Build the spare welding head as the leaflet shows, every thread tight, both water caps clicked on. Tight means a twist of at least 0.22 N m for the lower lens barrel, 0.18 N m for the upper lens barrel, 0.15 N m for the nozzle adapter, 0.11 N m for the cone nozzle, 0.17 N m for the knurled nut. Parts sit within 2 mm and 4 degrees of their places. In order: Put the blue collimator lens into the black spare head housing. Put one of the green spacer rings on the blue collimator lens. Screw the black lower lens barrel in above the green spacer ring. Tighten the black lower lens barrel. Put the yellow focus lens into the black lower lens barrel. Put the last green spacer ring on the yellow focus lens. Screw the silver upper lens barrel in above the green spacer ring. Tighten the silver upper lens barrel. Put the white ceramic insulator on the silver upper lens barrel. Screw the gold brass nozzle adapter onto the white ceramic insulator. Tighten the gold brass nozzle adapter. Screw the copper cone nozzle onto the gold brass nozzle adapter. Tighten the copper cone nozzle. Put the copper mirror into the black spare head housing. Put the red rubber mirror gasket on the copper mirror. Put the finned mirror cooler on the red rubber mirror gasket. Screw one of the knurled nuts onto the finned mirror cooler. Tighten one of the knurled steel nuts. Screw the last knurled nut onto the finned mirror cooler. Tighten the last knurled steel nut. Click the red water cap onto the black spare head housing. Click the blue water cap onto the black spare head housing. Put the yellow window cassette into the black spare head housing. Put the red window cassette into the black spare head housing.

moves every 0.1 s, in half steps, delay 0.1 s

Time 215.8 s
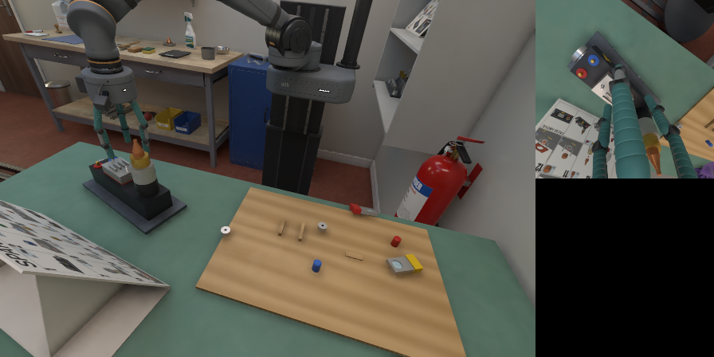C537 R414586400497600502556499583077e461485421

R599476527500496498500
R605486508502494498500
R608492494503494497500
R607496486503496497500
R609500480500496498500
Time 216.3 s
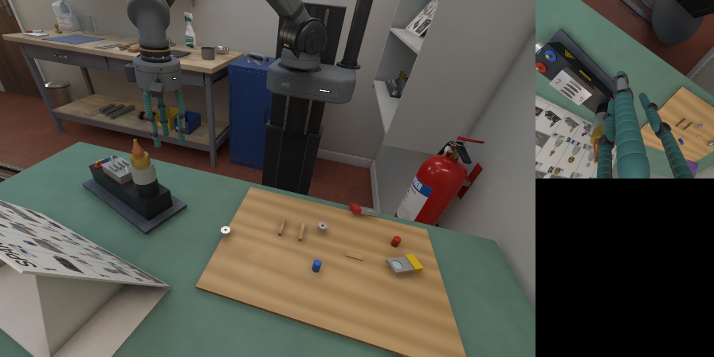C537 R441581404498600502552500585057e480470424

R607504476500494498500
R604506471
R601508468500496498500
R599510466500494498500
R602512464500494498500
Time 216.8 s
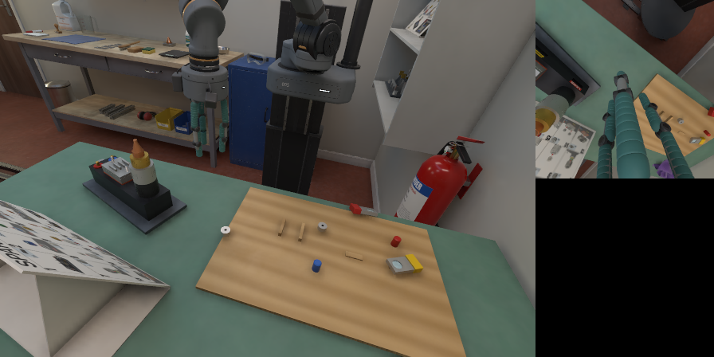C537 R469583397498600501548500588057e499464420

R600512462500494498500
R599514460
R599518458498496498500
R597520459498494498500
R597520457498494498500
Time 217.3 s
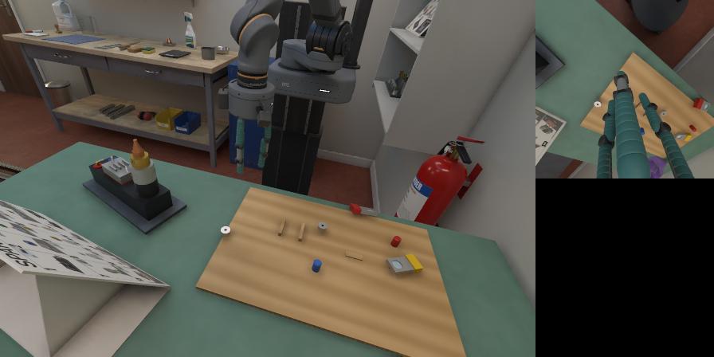C537 R496587387499600501544499590057e516464414

R595522455498494498500
R594524454498494498500
R592526454498494500500
R592530454498496500500
R592534454498496500500
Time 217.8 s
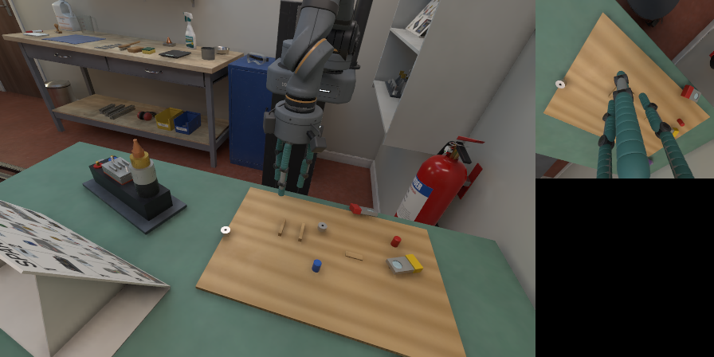C537 R522593375499600501539499592057e532469405

R587538455498494498500
R581546458498494498500
R567550463498496500500
R547548473
R523538487
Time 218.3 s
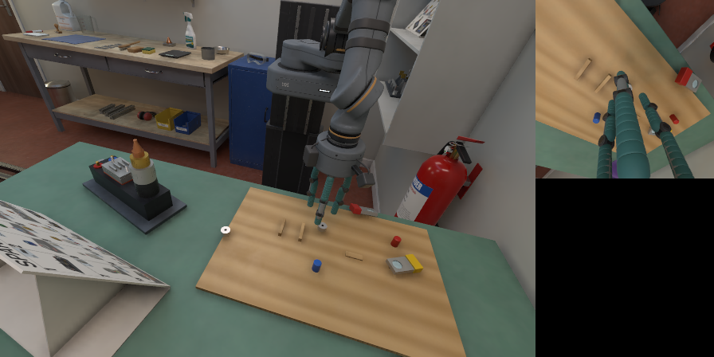C537 R543605364499600501536499593057e546480395

R507520495
R500506498
hold
hold
R500514500500498498482
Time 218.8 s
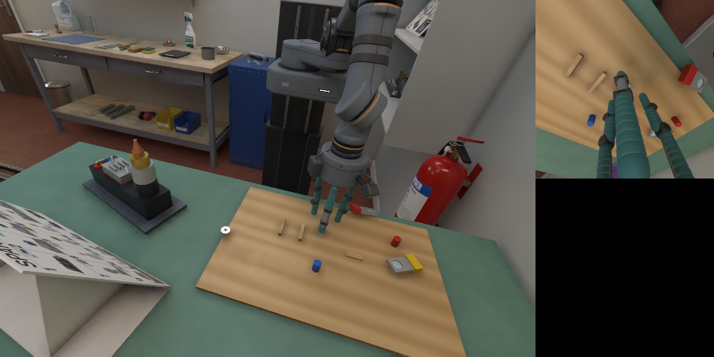C537 R545609363499600500536500593057e548484392

R498526500
R498528500
R498522500498500500500
R500512500
hold
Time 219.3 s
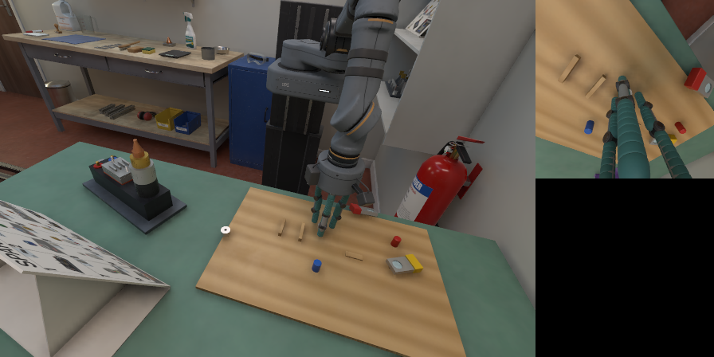C537 R545615363500600500535500594039e547488390

hold
R500500500500500500476
hold
hold
hold
hold
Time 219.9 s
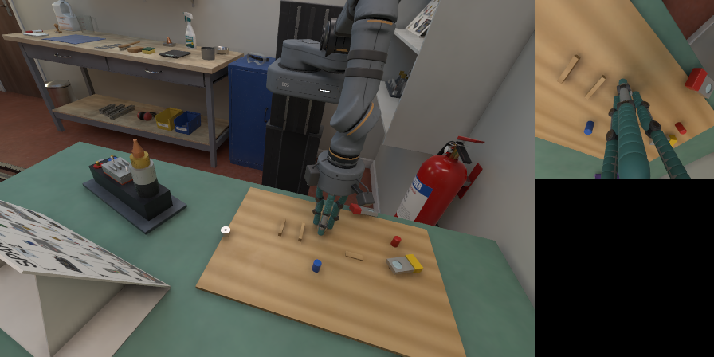C537 R545615363500600500535500594023e547489390

hold
hold
hold
R500500500500500500504
hold
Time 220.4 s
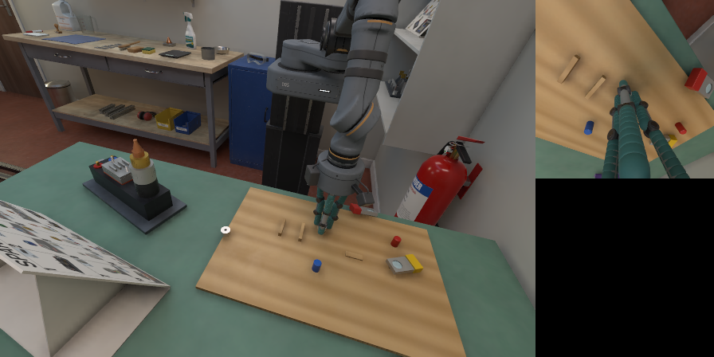C537 R545615363500600500535500594022e547489390

hold
hold
hold
R500478500
R495454503500496500500
R474434509500474500500
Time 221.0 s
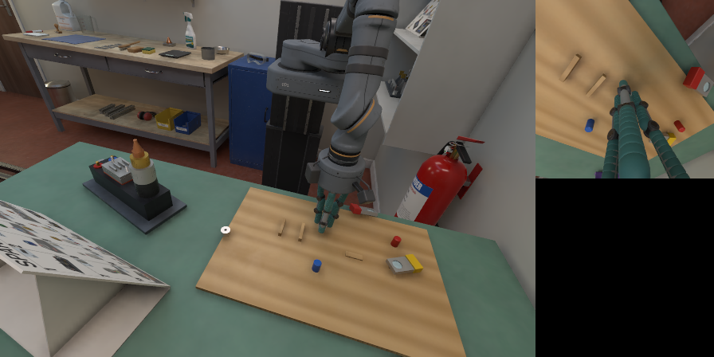C537 R545612363500600499535500594022e547487391

R452426516502452500500
R428430521502438500500
R412440528502430500500
R405450531502428500500
R404458531502428500500
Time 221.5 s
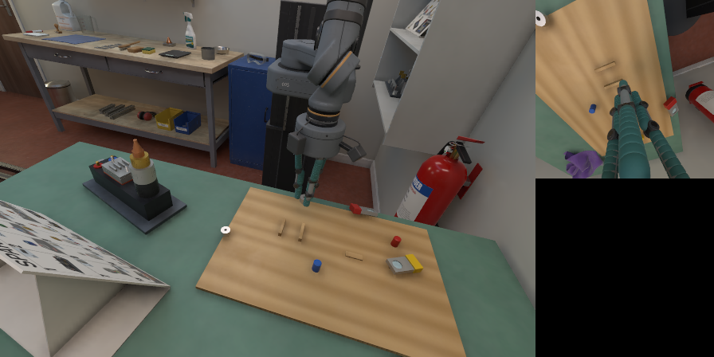C537 R528594368500600499484501599022e538472399

R401464532502428500500
R397468531500428500500
R395470531500428500500
R395472531502428500500e437488527
R398476529502428502500
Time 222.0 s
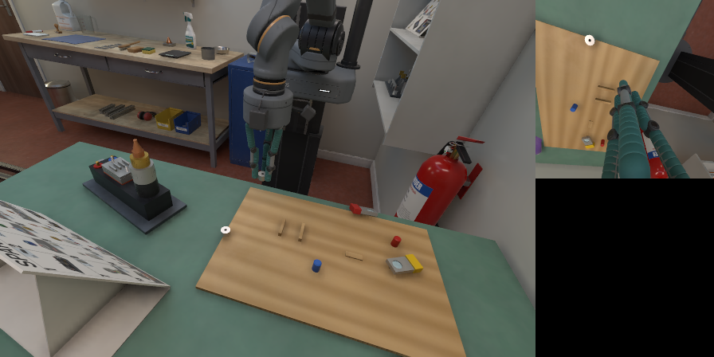C537 R501585376501600499426501567022e519464408

R396480529500426502500
R394482528500426502500
R392484528500428500500
R392484526502428500500
R392486526502426500500
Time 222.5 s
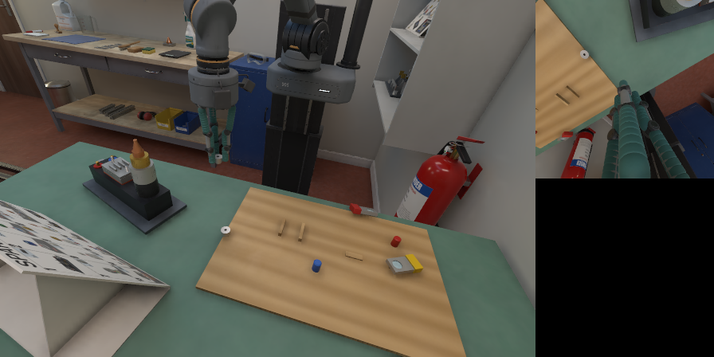C537 R472579384501600500400501506022e500462414

R395490525500428502500
R391492522498428502500
R391496520500428500500
R390500515500428500500
R391504512498428502500
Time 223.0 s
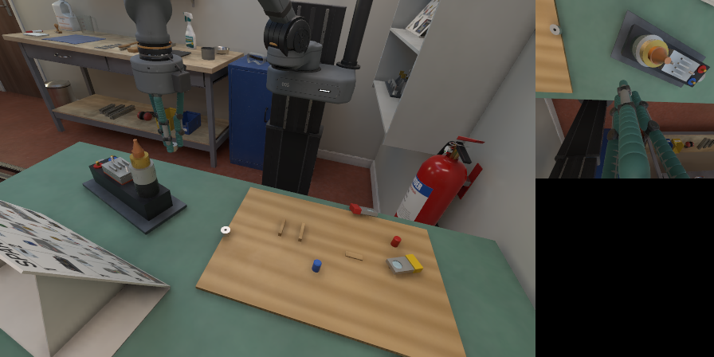C537 R443577390501600501419501441022e479466419

R392508506498428502500
R399518495498430502500
R414526484498440502500
R442528475497460503500
R470524475499480504500
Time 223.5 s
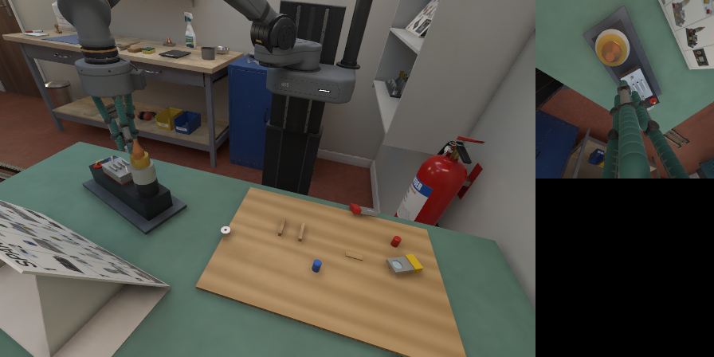C537 R417582389501600501467501406022e459479421

R491512484
R500504492
hold
R500500500
hold
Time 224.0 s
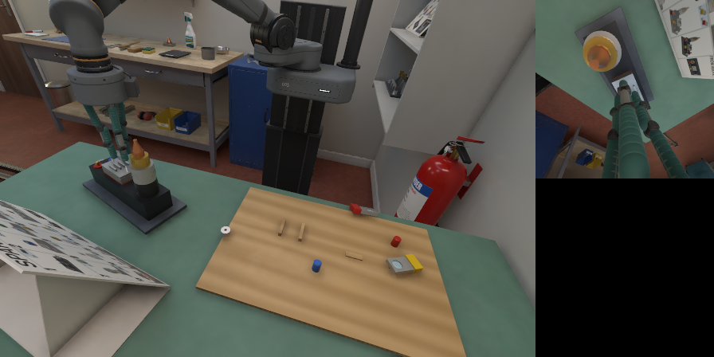C537 R414584386500600500472500404022e456484418

hold
R500512500
R500522500
R498526500
R498520500
R500514500
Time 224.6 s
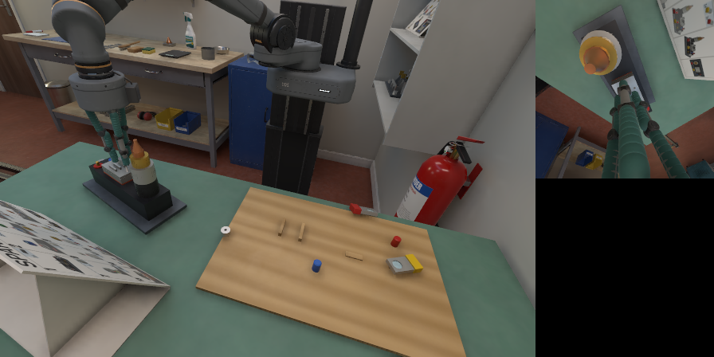C537 R414588386500600500471500404022e455486418

R500510500
R500506500
hold
hold
hold
R500506500
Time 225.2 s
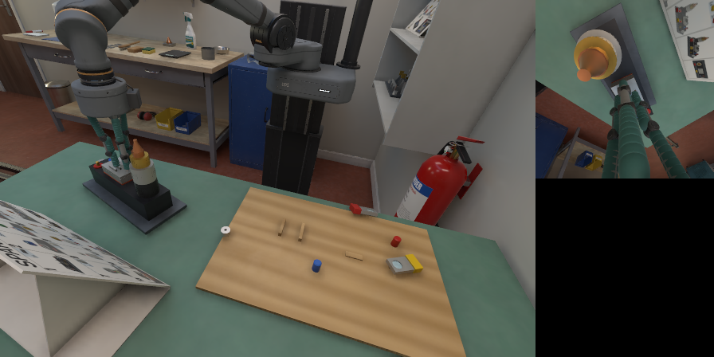C537 R414590386500600500471500404022e455488417

R500512500
R500512500
R500510500
hold
hold
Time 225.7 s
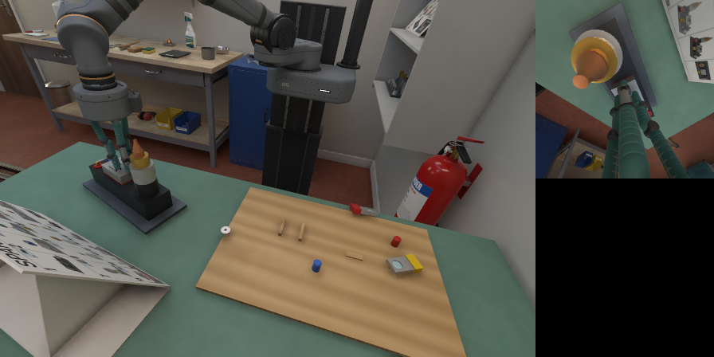C537 R415593386500600500472500404022e454489417

R500504500498544500500
R500504500498590500500
R500504500500608498500
R500504500500610498500
R500504500500608500500
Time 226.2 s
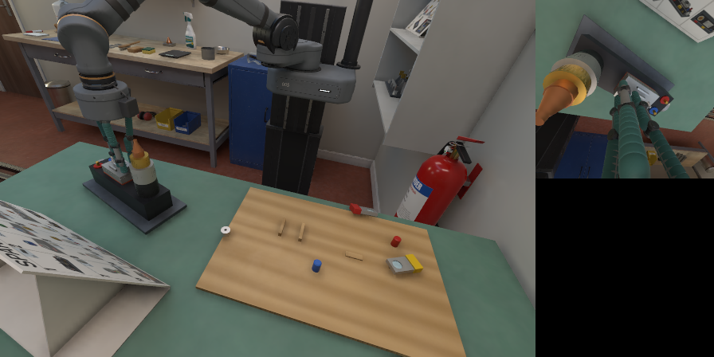C537 R414593386500600500421500439022e455489417

R500504500500610500500
R498504500500608500500
R498504500500608500500e509512494
R498504500498608500500
R498502498498610500500
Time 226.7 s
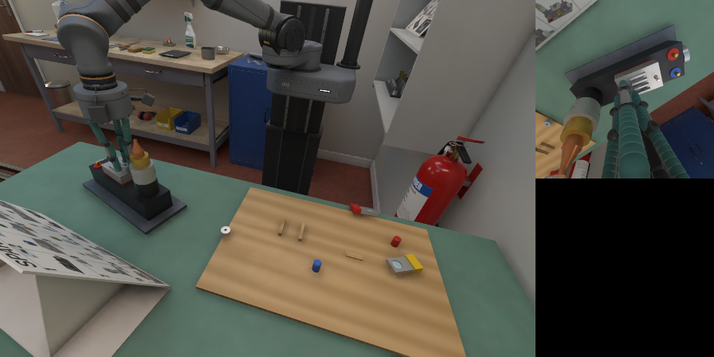C537 R415593386500600500406500534022e457491415

R498502498500610500500
R498502498500610500500
R498502500500608500500
R498502500500610500500
R498502500500608500500
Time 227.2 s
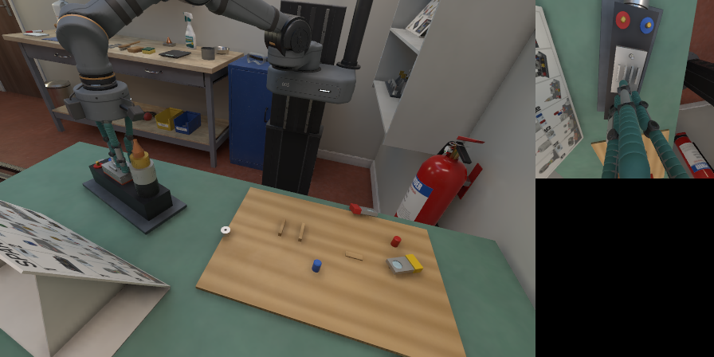C537 R415593386500600500479500598022e459493414

R498502500500608500500e509520496
R498502500500606500500
R498502500500608500500
R498502500500608500500
R498502500500608500500
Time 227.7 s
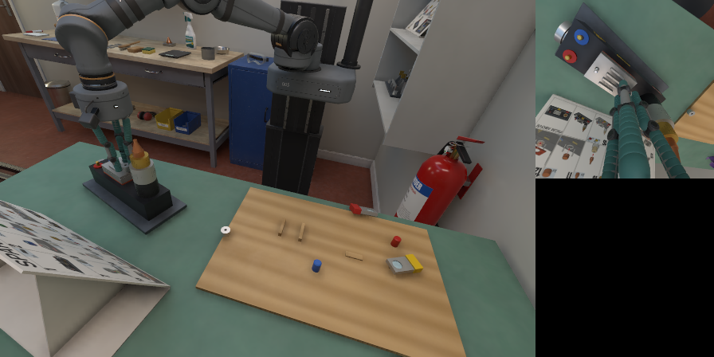C537 R415593386501600500573500569022e461497414

R498502500500606500500
R498502500500608500500
R498502500500608500500
R498502500500608500500
R498502500500608500500
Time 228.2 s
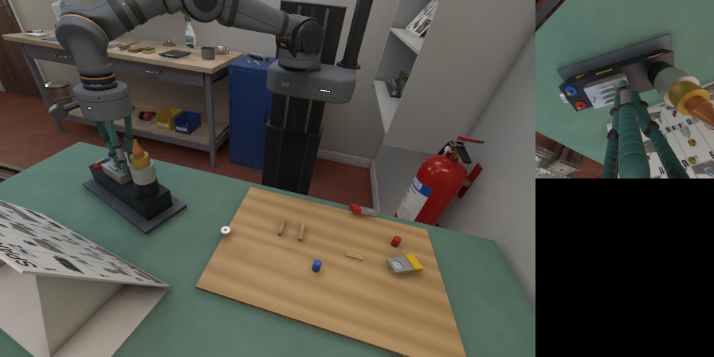C537 R415593386500600500597500476022e463501414

R498502500500602500510
R498502500500564500509
R498502502500516500500
R500502500500460500500
R500500500500416500500
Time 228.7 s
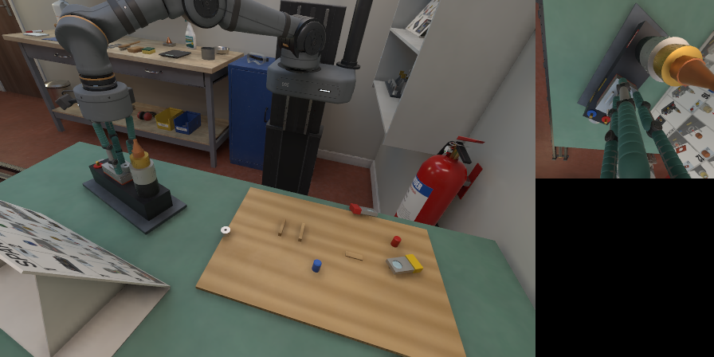C537 R414593386500600500571500430031e464503414

R502500498500396500500e496492499
R500500498500394500500
R500500498500394500500
R500500500500394500500
R498500502500394500500
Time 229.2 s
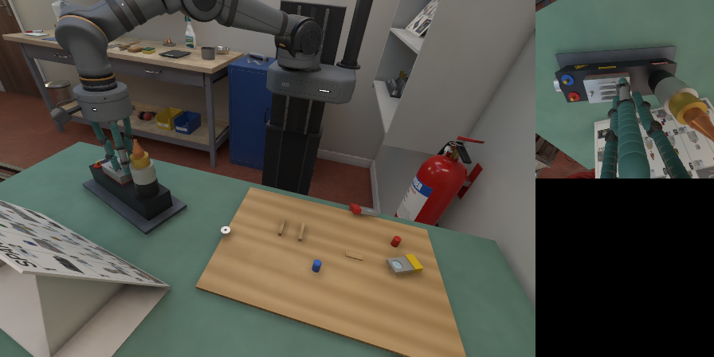C537 R414593385500600500598500518031e462500413

R500500500500394500500
R500500500498392500500
R500500500498394500500
R500500502500396500500
R500500500500396500500
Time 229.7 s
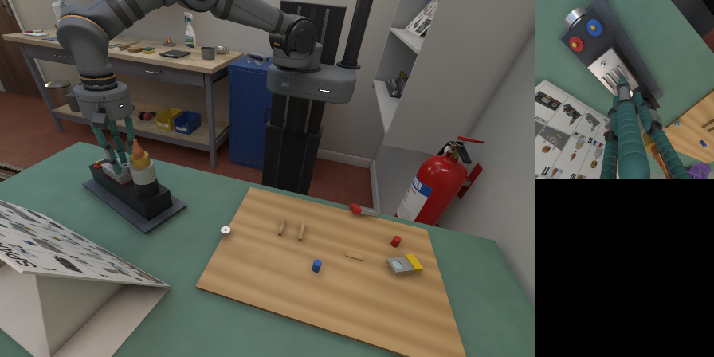C537 R414593386500600500538500593031e461496414

R500500498500396500500
R500500500500394500500
R500500500500394500500
R500500500500394500500
R500500500500394500500
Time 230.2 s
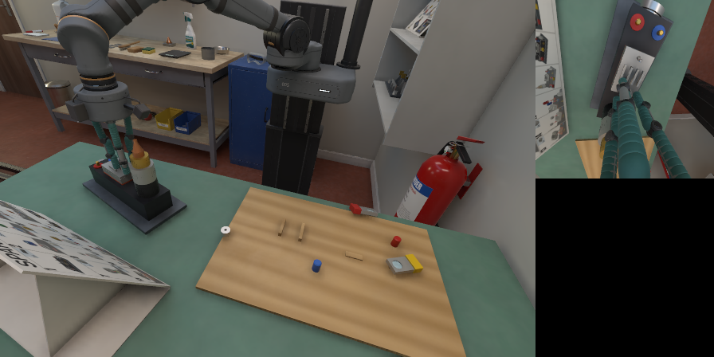C537 R414593386500600500444500583031e459493415

R500500500500394500500
R500500500500394500500
R500500500500394500500
R500500500500396500500
R500500500500396500500
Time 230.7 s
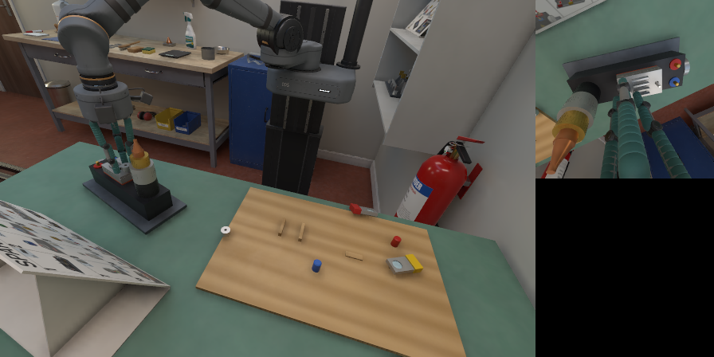C537 R414593386500600500400500497031e456490416

R500500500500394500500
R500500500500394500500
R500500500500394500500
R500500500500400500500
R500500500500438500500
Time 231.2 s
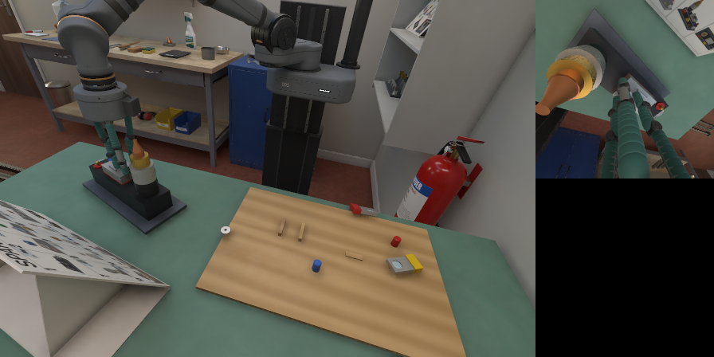C537 R414593386500600500447500415031e454489417

R500500500500478500500
hold
hold
R500500500500500500484
R500500502500508500500
R500500500500544500500e508504493
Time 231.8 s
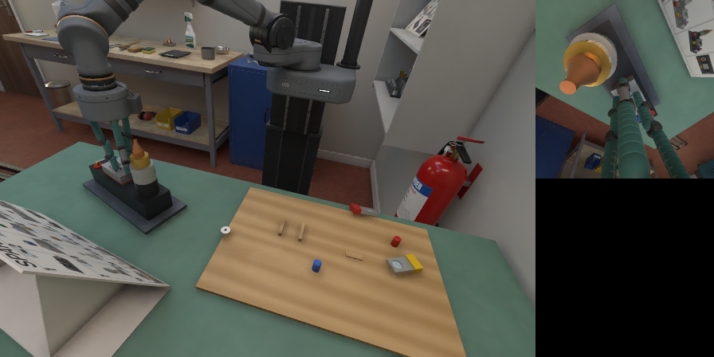C537 R414593385500600500464500407031e454489417

R500500500500584500500
R498500498500602500500
R498500500500608500500
R498500500500606500500
R498498500500606500500
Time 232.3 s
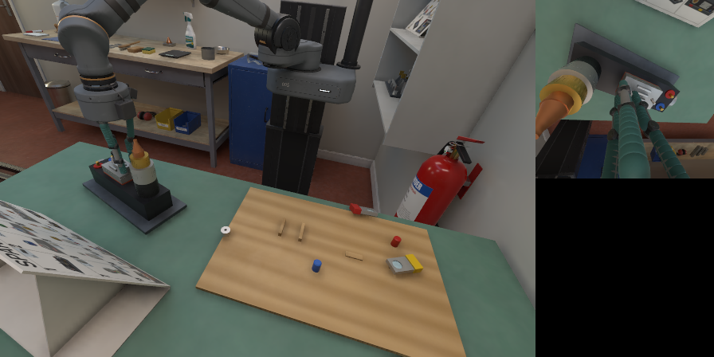C537 R415593386500600500411500454022e456490416

R498498500500606500500
R498498500500606500504
R498498500500606500500
R498498500500606500500
R498498500500606500500
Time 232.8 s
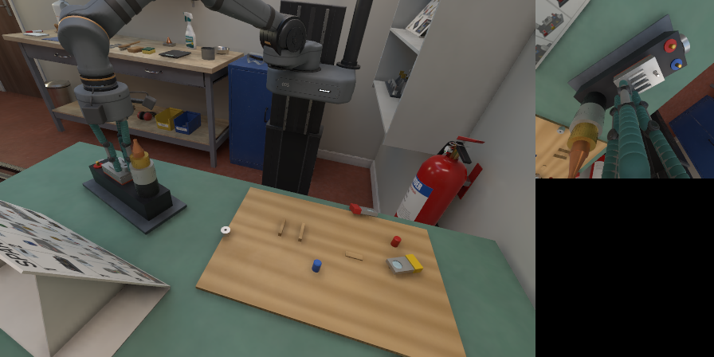C537 R415593386500600500413500549022e458492415

R498498500500606500500
R498498502500606500500e509518496
R498498502500606500500
R498498502500606500500
R498498502500608500500
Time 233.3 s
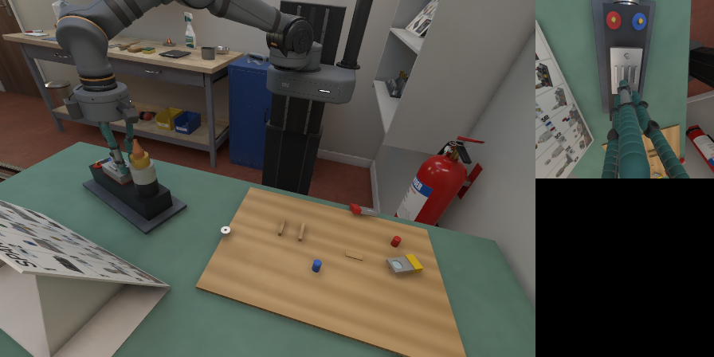C537 R415593385500600500493500600022e460495414

R498498502500606500500
R500498500500606500500
R500498500500606500500
R500498500500606500500
R500498500500606500500
